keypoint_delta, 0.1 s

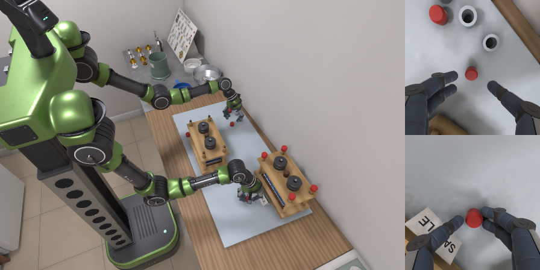R 180 1055 506, 0 100 0, -99 0 17, 27, tips 0 -22 146, 12 21 147, -12 22 146. L 144 1012 998, 0 100 0, 86 0 -50, 46, tips 0 32 146, 12 -31 147, -12 -32 147. Base. Camera 1085, -3 76 65, 100 4 0

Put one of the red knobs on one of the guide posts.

R500503500489500502509500499t500506500i500494500m500495500 L500500500493500504507500496t500496499i500502499m500503499 B500500500
